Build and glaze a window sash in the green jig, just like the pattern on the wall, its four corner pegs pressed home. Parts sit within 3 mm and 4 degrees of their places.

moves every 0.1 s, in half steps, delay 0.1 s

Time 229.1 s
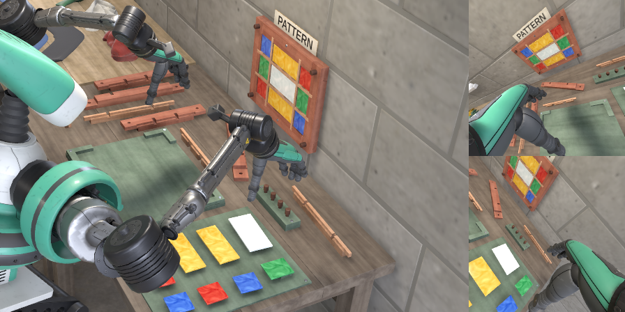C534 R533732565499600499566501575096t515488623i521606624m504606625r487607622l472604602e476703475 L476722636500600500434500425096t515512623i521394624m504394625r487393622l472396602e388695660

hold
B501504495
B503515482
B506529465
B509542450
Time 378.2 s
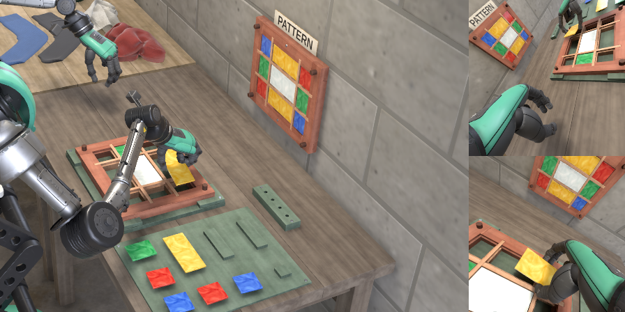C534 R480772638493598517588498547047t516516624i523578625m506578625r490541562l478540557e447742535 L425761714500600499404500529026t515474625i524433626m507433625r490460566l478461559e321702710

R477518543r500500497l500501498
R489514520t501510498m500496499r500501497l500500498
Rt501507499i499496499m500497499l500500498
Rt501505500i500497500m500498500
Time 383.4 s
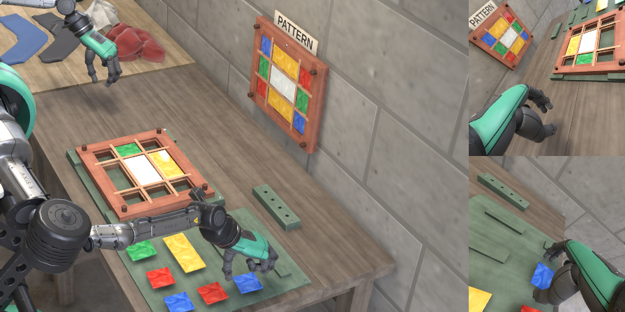C534 R524781552501600501592499538064t515507624i524586626m507586625r490541566l479539560e440707488 L425761714500600499404500529026t515474625i524433626m507433625r490460566l478461559e321702710

R500528500t500506500i500493499m500495500
R500524500i500496500m500495500
Rt500505500i500494500m500495500
R500500500t500504500i500496500m500495500
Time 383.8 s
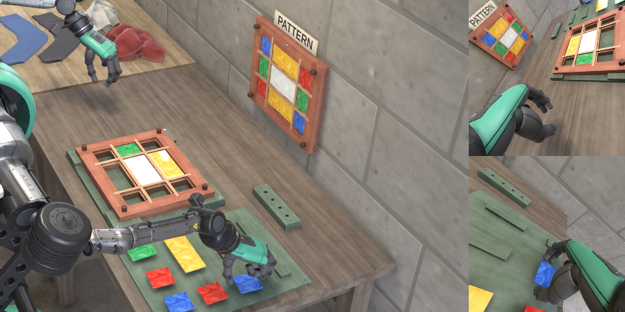C534 R524785552501600501592499538055t515512624i524581625m507582625r490541566l479539560e440710489 L425761714500600499404500529026t515474625i524433626m507433625r490460566l478461559e321702710

Rt500502500i500498500m500499500
Rt500514499i499494500m500494499r500500498l500500498
Rt501525495i499488498m499489497r500500497
Rt502528493i499485497m499486496l501500497
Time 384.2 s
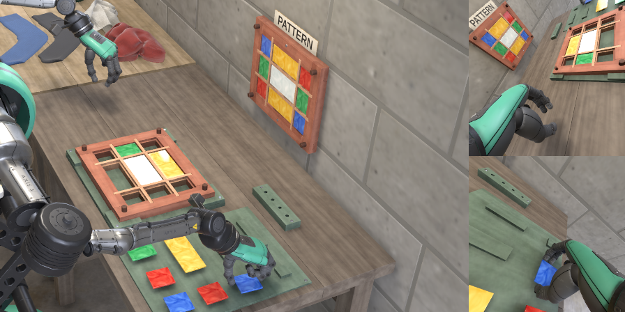C534 R524785552501600501592498538048t515516624i524578625m507579625r490541566l479539559e440710489 L425761714500600499404500529026t515474625i524433626m507433625r490460566l478461559e321702710

R500496500t502522495i499488498m499489497r500500497
R499482503t501517497i499490499m500490498r500500497l501501497
R495464509t501512498i499492499m500493499
R486448528503498501500t501509499i500494500m500495500r500500497l500500498
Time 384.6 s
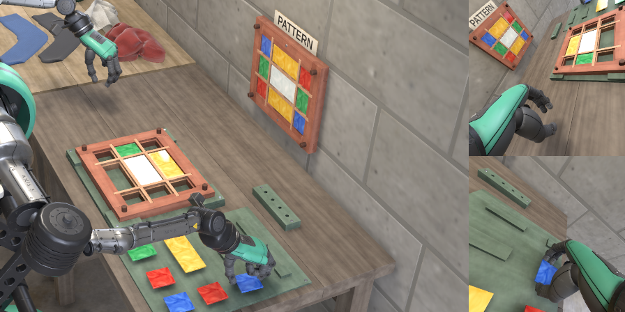C534 R524784552501600501592498538045t515518624i524577625m506578625r490540562l479539556e440709489 L425761714500600499404500529026t515474625i524433626m507433625r490460566l478461559e321702710

R473442549503498503500t501506500i500495500m500496500l500500498
R463452569506498504500t500505500i500497500m500497500r499501497
R456470583509498505500t500504499r499501499l500501499
R453486591511498504500t500504499i500498499m500498499r499501500l500501501
